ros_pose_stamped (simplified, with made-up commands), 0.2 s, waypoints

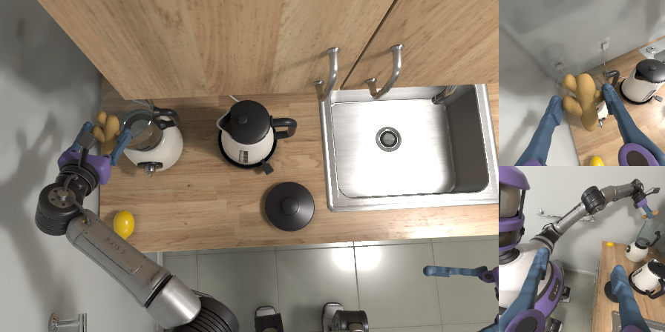R 329 -68 544, -19 89 -41, 97 10 -22, 100. L 680 523 419, 77 -17 -62, -21 -98 0, 64. Camera 456 246 1247, 17 -2 -99, -5 -100 1
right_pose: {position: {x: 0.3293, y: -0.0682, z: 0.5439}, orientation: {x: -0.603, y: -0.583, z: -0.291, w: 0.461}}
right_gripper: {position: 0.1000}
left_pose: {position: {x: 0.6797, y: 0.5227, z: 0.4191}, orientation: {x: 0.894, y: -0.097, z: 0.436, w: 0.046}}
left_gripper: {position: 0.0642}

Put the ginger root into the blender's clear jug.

right_pose: {position: {x: 0.3292, y: -0.0683, z: 0.5439}, orientation: {x: -0.602, y: -0.583, z: -0.291, w: 0.461}}
left_pose: {position: {x: 0.7224, y: 0.5164, z: 0.4101}, orientation: {x: 0.895, y: -0.096, z: 0.434, w: 0.045}}
left_gripper: {position: 0.0543}
